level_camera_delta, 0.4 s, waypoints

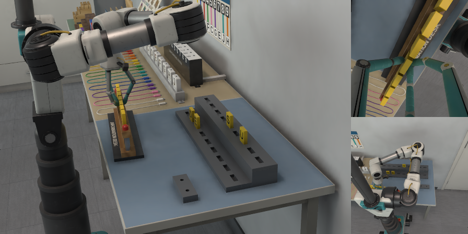R -243 680 1633, 1 99 16, -99 3 -15, 9, tips 0 -18 200, 6 4 199, -5 4 199. Base. Camera 813, -3 42 91, 100 6 0

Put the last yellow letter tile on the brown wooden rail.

R500500500500500500519t500491500i511507500m487507500 B500500500
